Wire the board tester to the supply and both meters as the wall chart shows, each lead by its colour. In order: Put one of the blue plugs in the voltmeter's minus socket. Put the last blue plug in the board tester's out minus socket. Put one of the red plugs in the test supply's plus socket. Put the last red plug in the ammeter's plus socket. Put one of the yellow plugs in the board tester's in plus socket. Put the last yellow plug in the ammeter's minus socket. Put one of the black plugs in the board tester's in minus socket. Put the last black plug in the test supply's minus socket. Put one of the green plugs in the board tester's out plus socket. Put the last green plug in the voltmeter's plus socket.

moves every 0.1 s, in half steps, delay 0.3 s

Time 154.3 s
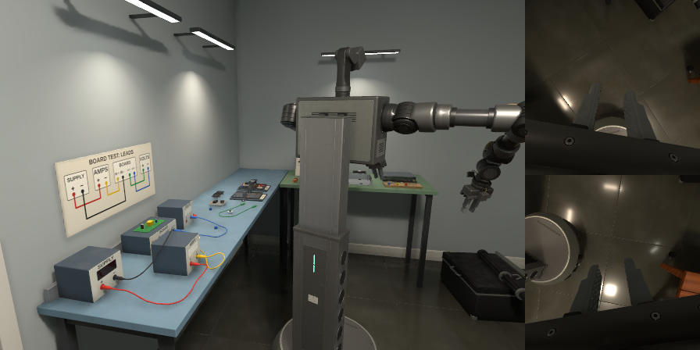C513 R727622579495594533599500516030e719517509 L670611693534592520551500414030e594548708

B504498519
B506499530
R502500507499498502500 B508499541
L499502504 B509499551
B510499559
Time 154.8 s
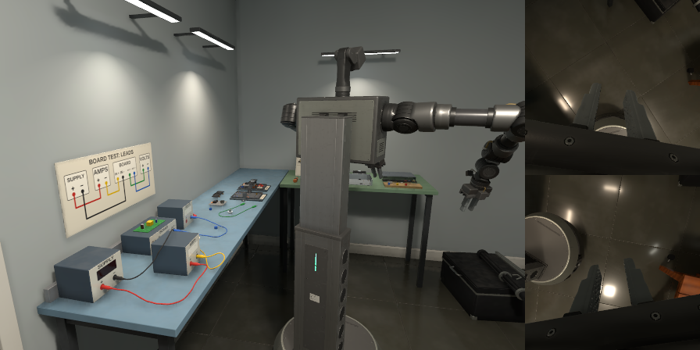C513 R728621586494594533598500519030e725517518 L667610698534591522554500416030e590548712

R498498503 B511499567
L496498499 B513499573
B514500580
B515500585
L498502503 B516500588
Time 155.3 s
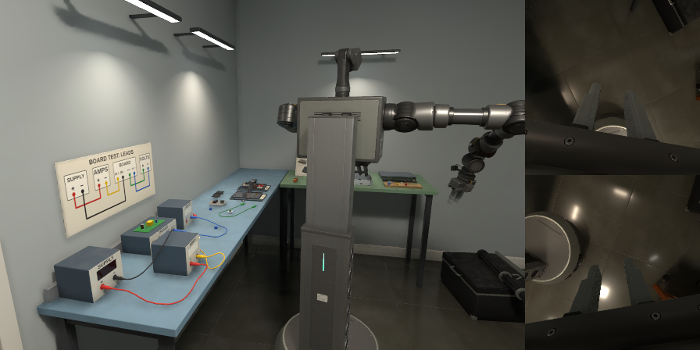C513 R728621615488594531593500536030e736517545 L650610715530592527567500426030e573548715

L496500502 B516500589
B516500593
B516500592
B516500590
B516500588
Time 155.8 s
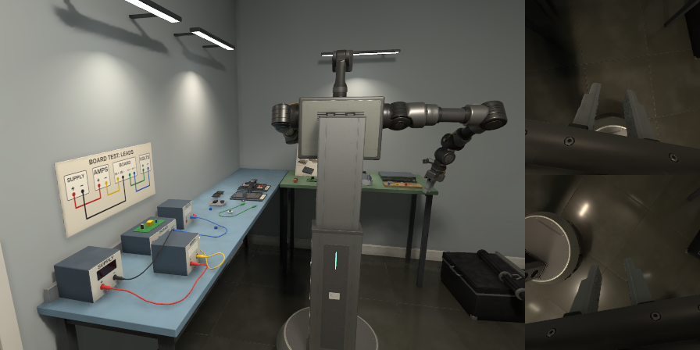C513 R719622663480594526579501561030e746517597 L615610736521592534585500448030e541548715

B515500585
B514500581
B513500575
B512500567
B511500559
